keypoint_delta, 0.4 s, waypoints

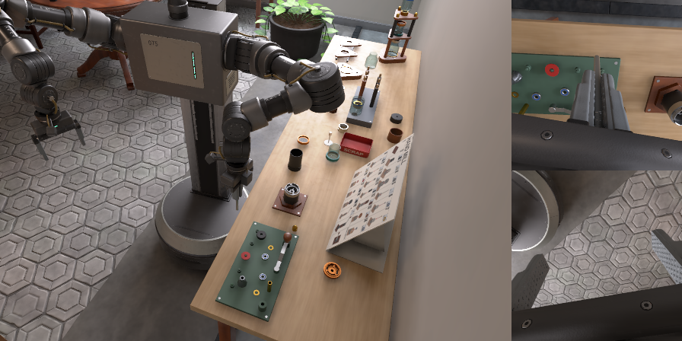R -608 804 891, 0 100 0, -77 0 -64, 110. L -32 853 749, 0 100 0, 52 0 86, 7. Base. Camera 1764, 2 70 71, 100 -3 0

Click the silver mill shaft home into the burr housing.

R503499499498500500498499500 L503500501496499495503499506 B500500621
